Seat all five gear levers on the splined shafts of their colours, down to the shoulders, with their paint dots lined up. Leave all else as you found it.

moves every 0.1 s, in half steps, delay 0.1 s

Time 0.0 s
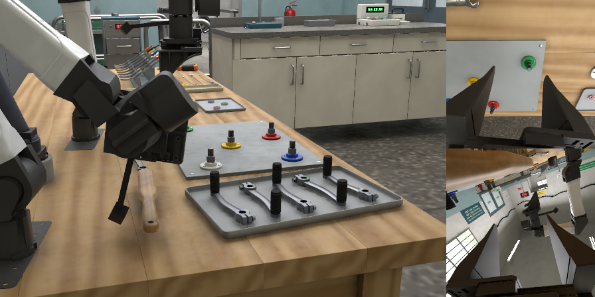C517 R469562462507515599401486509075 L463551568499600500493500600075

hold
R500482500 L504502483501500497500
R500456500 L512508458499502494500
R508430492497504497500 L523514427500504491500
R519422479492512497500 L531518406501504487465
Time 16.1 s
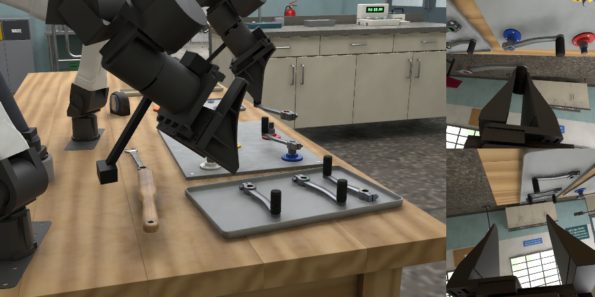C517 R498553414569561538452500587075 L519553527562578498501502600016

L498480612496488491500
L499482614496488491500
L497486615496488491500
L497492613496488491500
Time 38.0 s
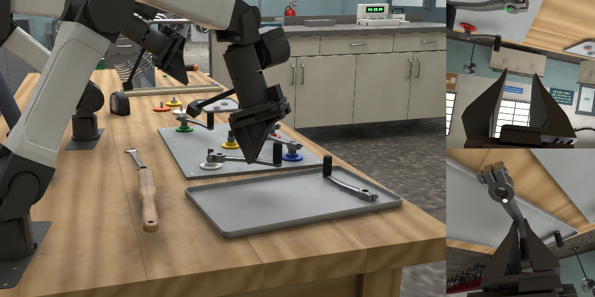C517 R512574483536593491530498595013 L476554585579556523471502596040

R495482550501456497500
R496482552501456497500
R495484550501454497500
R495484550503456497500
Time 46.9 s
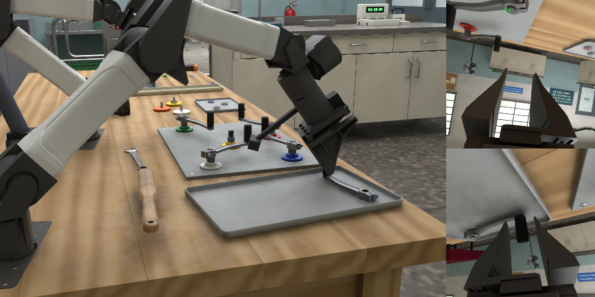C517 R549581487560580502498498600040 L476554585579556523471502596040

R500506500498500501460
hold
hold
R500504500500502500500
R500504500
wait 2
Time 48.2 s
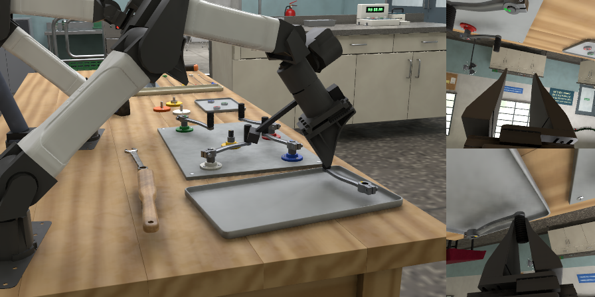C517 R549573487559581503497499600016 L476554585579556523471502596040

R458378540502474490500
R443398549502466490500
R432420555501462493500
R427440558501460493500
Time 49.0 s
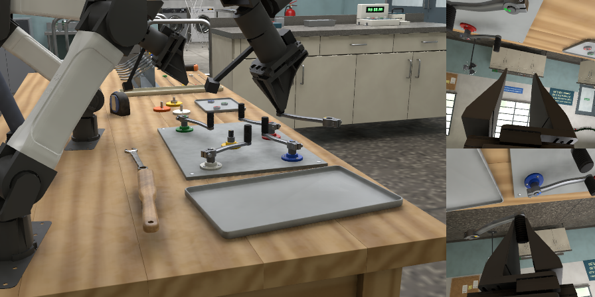C517 R524552505553581528455499589016 L476554585579556523471502596040

R428474560505458491500
R428476560505458491500
R426476560505458491500
R425476563505458491500
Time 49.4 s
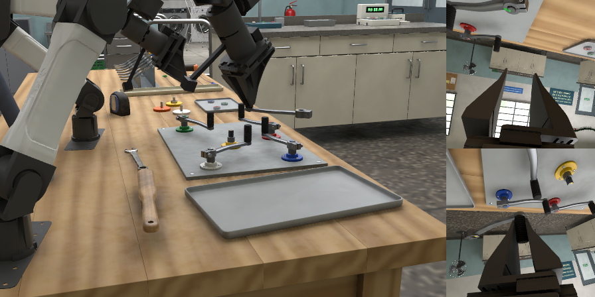C517 R509552515543580541433499574016 L476554585579556523471502596040

R425478563505458491500
R425484563505460491500
R424488561506458493500
R425498563506458493500
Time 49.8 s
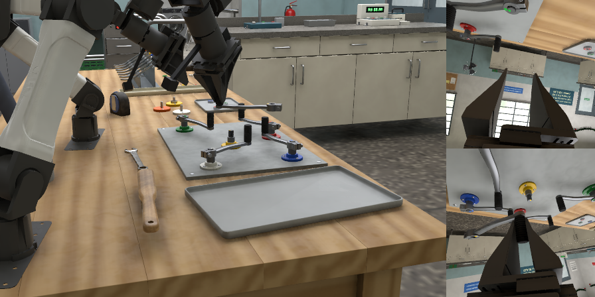C517 R493553525532580550416500554016 L476554585579556523471502596040

R427506562506460493500
R436518558506464493500
R449532548507470495500
R467538534505480496500
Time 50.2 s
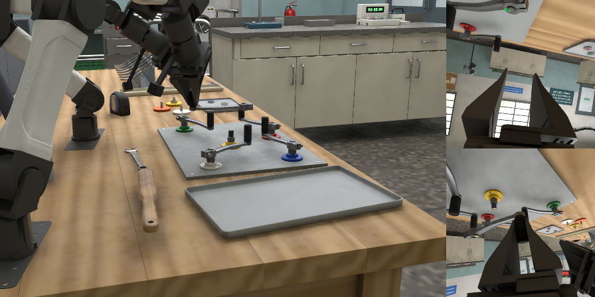C517 R479557535519580557405500532016 L476554585579556523471502596040

R484536522505488496500
R498522516
hold
hold
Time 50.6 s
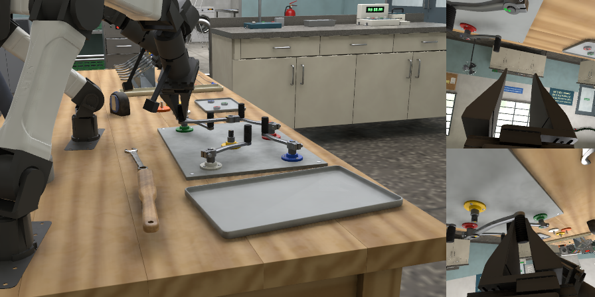C517 R475565537515580558403500525016 L476554585579556523471502596040

R507488512
hold
R506492513
R507498512504500494500
R506502513
R509504511
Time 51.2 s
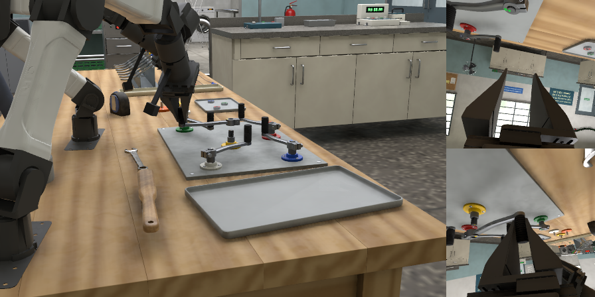C517 R475567537516581557403500526016 L476554585579556523471502596040

R508502509
R507498510
R501500508503498497500
R498508501500500500500
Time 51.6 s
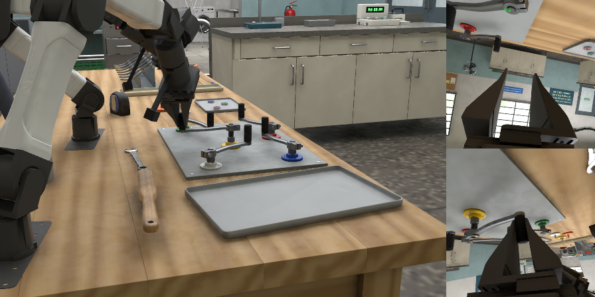C517 R476569537516581557403500526016 L476554585579556523471502596040

R498510496498500501500
R496508495498500501500
hold
hold
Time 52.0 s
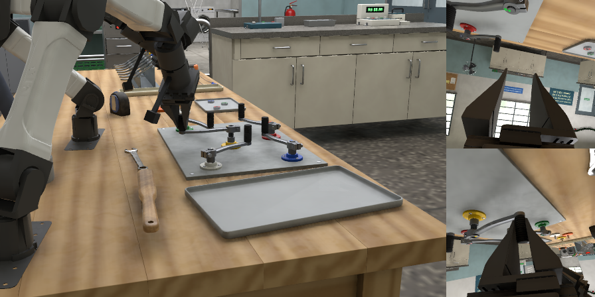C517 R476570537515581557403500526016 L476554585579556523471502596040

hold
R490524487492502508500
R483544477487502514500
R471554464482502519500
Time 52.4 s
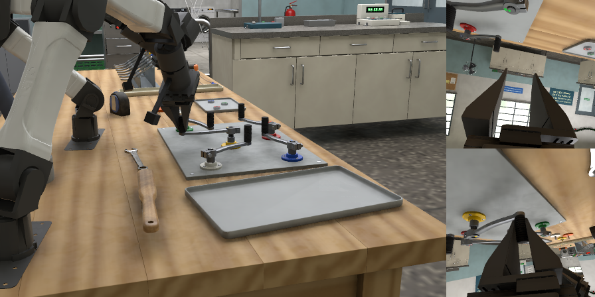C517 R476572537515581556403499526016 L476554585579556523471502596040

R462560453477502523500
R459568446472502525500
R458572444468502527500
R457572442470502526500
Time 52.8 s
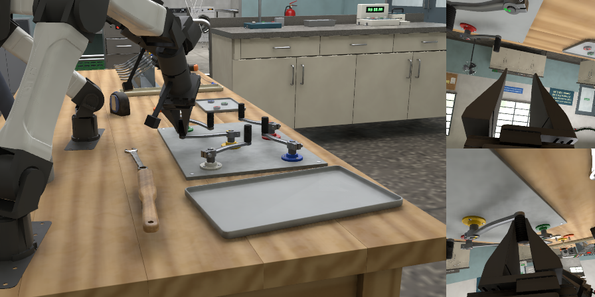C517 R475573537513582556403498526016 L476554585579556523471502596040

R457570442473502523500
R457570442
hold
hold
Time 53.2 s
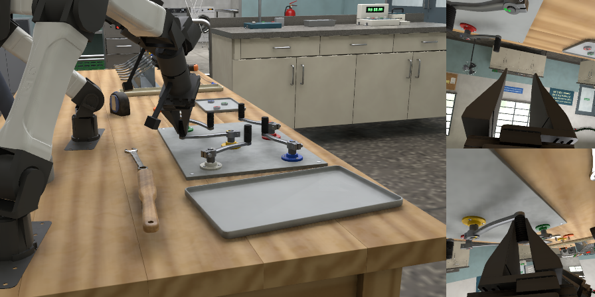C517 R475573537514581557403499526016 L476554585579556523471502596040

R468550455477502518500
R478530470484502513500
R490514482492502508500
R493500494496500502524
R495496498498500501500
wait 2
R495492498499500503500
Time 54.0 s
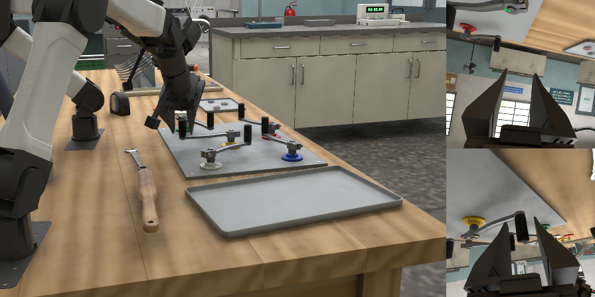C517 R475573537515581557403499526040 L476554585579556523471502596040

R497468499
R498440496502500499500
R487418480
R480408454500500500510
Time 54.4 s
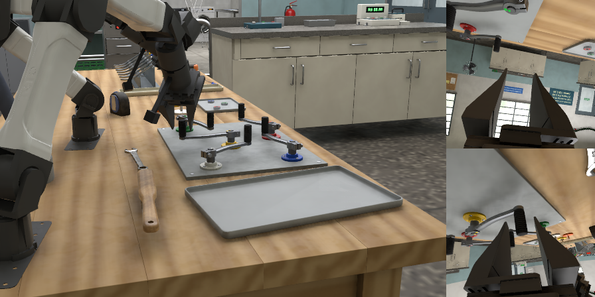C517 R475567536514581557403499526040 L476554585579556523471502596040

R468410431
R462422418
R464442417
R470458426
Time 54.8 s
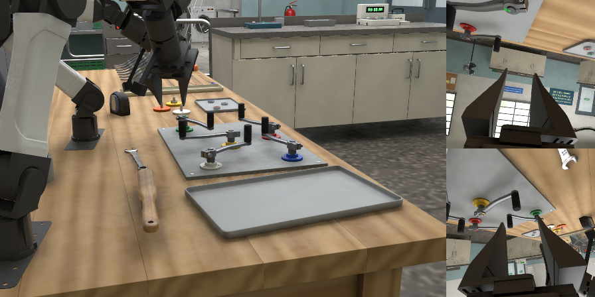C517 R470551523515581557403499526050 L476554585579556523471502596040

R477470442
R484478459
R490486476
hold
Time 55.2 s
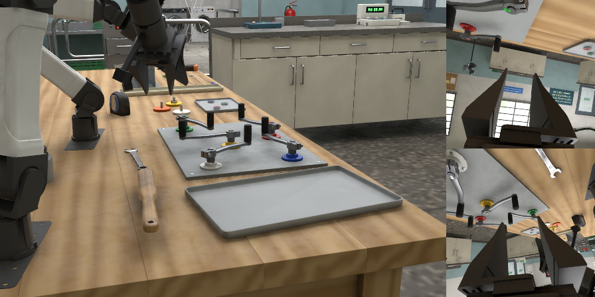C517 R466546514514581557403499526050 L476554585579556523471502596040

hold
hold
hold
hold
